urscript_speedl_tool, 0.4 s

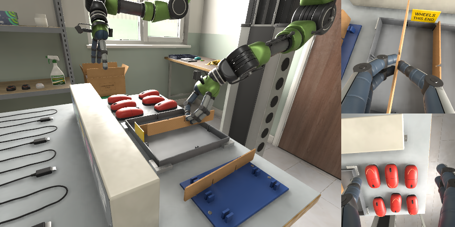R -278 130 755, -9 99 -6, -54 0 84, 126, tips 0 -75 146, 12 74 147, -12 74 147. L 72 250 526, -48 75 -45, -59 10 80, 0, tips 0 6 144, 12 -8 146, -12 -8 146. Camera 333, 2 41 91, 100 -4 0

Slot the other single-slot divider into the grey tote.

speedl(in_tool([0.000, 0.000, 0.000, 0.00, 0.00, 0.00]), a=5) # right
rq_move(0) # right
set_thumb([0.000, 0.000, 0.000]) # right
set_index([0.000, 0.000, 0.000]) # right
set_middle([0.000, 0.000, 0.000]) # right
speedl(in_tool([-0.004, 0.000, 0.007, -0.01, 0.00, 0.02]), a=5) # left
rq_move(255) # left
set_thumb([0.000, 0.000, 0.000]) # left
set_index([0.000, 0.000, 0.000]) # left
set_middle([0.000, 0.000, 0.000]) # left
